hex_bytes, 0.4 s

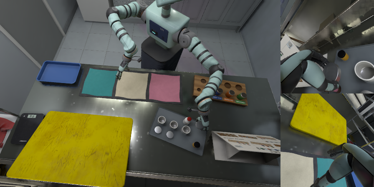R -105 861 573, 0 100 0, -68 0 -73, 81, tips 13 -10 103, 18 89 104, 3 90 105. L 399 916 223, 0 100 -1, -43 1 91, 43, tips 12 -10 104, 18 -66 105, 3 -66 105. Base. Camera 1055, 1 90 44, 100 -1 0

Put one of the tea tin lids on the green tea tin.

7FC8008008008008000008008008008008008008008008004619047EB7DC7F3808A6B800800800800800800800800800800800800
